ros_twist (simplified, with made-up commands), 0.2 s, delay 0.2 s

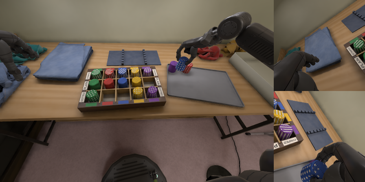R 555 -357 144, 1 -1 -100, 92 39 0, 34, tips 15 21 125, 24 70 125, 7 71 125, -9 40 64, -22 39 57. L 497 284 237, 0 0 -100, -100 0 0, 96, tips 15 12 123, 21 -106 124, 4 -106 125, -13 -107 122, -28 -104 102. Base. Head -11 43. Camera 155 -17 466, 59 -14 -79, -19 -98 3

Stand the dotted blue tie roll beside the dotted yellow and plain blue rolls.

right_twist: {linear: {x: -0.064, y: 0.231, z: -0.002}, angular: {x: -0.01, y: -0.03, z: 0.19}}
right_gripper: {position: 0.032}
right_thumb: {thumb_x: 0.000, thumb_y: 0.000, thumb_z: 0.000}
right_index: {index_x: 0.000, index_y: 0.000, index_z: 0.000}
right_middle: {middle_x: 0.000, middle_y: 0.000, middle_z: 0.000}
right_ring: {ring_x: -0.005, ring_y: 0.000, ring_z: 0.005}
right_little: {little_x: 0.004, little_y: 0.000, little_z: 0.005}
left_twist: {linear: {x: 0.000, y: 0.000, z: 0.000}, angular: {x: 0.00, y: 0.00, z: 0.00}}
left_gripper: {position: 0.096}
left_thumb: {thumb_x: 0.000, thumb_y: 0.000, thumb_z: 0.000}
left_index: {index_x: 0.000, index_y: 0.000, index_z: 0.000}
left_middle: {middle_x: 0.000, middle_y: 0.000, middle_z: 0.000}
left_ring: {ring_x: 0.000, ring_y: 0.000, ring_z: 0.000}
left_little: {little_x: 0.000, little_y: 0.000, little_z: 0.000}
cmd_vel: {linear: {x: 0.000, y: 0.000}, angular: {z: 0.00}}
head: {pan: 0.00, tilt: 0.00}
